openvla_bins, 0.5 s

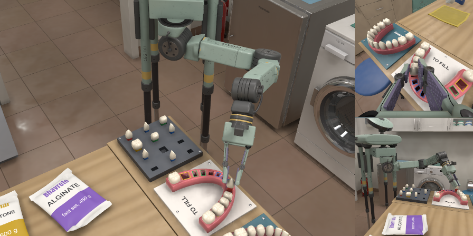R 149 163 1114, -18 98 -8, -97 -16 17, 20. Base. Camera 933, 1 -75 -66

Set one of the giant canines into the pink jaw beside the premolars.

128 141 139 128 128 128 1 128 128 128
